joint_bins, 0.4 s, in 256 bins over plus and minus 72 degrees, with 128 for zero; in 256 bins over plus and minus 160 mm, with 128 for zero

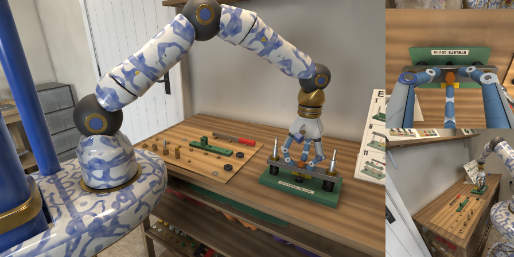R joints 27 47 -11 79 10 55 -112, 524 -301 93, 0 1 -100, 30 95 1, 40, tips 0 -29 146, 24 14 146, -24 14 146. Torso joints 534. Base. Camera -104 -559 464, 59 72 -38, 76 -65 -6

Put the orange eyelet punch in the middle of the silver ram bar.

127 124 128 127 127 133 129 71 128 129 128 128 128 128 128 128 128 128 128 128 128
